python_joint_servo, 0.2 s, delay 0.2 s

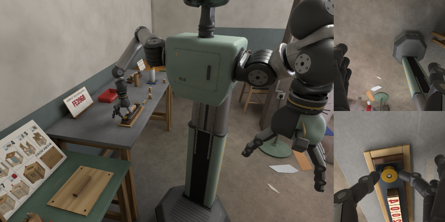R joints 77 135 -126 123 -46 -15 144, 46 -537 67, -1 -1 -100, 26 -96 0, 30, tips 0 -25 145, 23 78 145, 0 23 146, -23 78 145. L joints 161 55 -144 119 -83 35 -132, 418 361 431, 1 0 -100, 0 -100 0, 126, tips 0 76 145, 23 -74 147, 0 -74 147, -23 -74 147. Torso joints 865. Base. Camera 829 316 757, -73 -47 -50, -54 84 0
right.servo_j([1.344, 2.349, -2.200, 2.148, -0.804, -0.263, 2.519])
right.gripper.move(0.030)
right.move_thumb(0.000, -0.025, 0.145)
right.move_index(0.023, 0.078, 0.145)
right.move_middle(0.000, 0.023, 0.146)
right.move_ring(-0.023, 0.078, 0.145)
left.servo_j([2.815, 0.958, -2.506, 2.080, -1.457, 0.605, -2.302])
left.gripper.move(0.126)
left.move_thumb(0.000, 0.076, 0.145)
left.move_index(0.023, -0.074, 0.147)
left.move_middle(0.000, -0.074, 0.147)
left.move_ring(-0.023, -0.074, 0.147)
torso.move(0.865)
base.move(0.000, 0.000, 0.000)

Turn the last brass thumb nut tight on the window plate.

right.servo_j([1.218, 2.291, -2.183, 2.162, -0.691, -0.245, 1.658])
right.gripper.move(0.032)
right.move_thumb(0.000, -0.026, 0.145)
right.move_index(0.023, 0.095, 0.135)
right.move_middle(0.000, 0.024, 0.146)
right.move_ring(-0.023, 0.096, 0.134)
